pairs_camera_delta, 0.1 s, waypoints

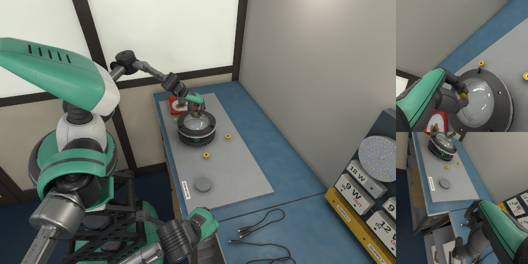R -3 290 650, 2 74 67, 50 -59 64, 30, tips 16 16 107, 16 78 107, 6 43 74, -10 40 66, -21 39 60. L -9 -81 1089, 0 70 71, -95 23 -22, 8, tips 14 -36 125, 24 -56 125, 7 -61 126, -10 -43 56, -22 -41 51. Base. Camera 1605, -1 -74 -67

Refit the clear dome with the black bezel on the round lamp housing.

R: position x=+0 y=+0 z=+0 grip=+1 thumb thumb_x=+0 thumb_y=-1 thumb_z=+1 index index_x=+0 index_y=+0 index_z=+1 middle middle_x=+0 middle_y=+1 middle_z=-1 little little_x=+0 little_y=+0 little_z=+0 | L: position x=+0 y=+6 z=+5 rotation rx=+0.0 ry=+0.1 rz=+0.0 grip=-8 thumb thumb_x=+2 thumb_y=-20 thumb_z=-7 index index_x=-2 index_y=+7 index_z=-2 middle middle_x=-1 middle_y=+14 middle_z=-7 ring ring_x=+0 ring_y=+0 ring_z=+0 little little_x=+0 little_y=+0 little_z=+0 | base forward=+0 left=+0 turn_left=+0.0
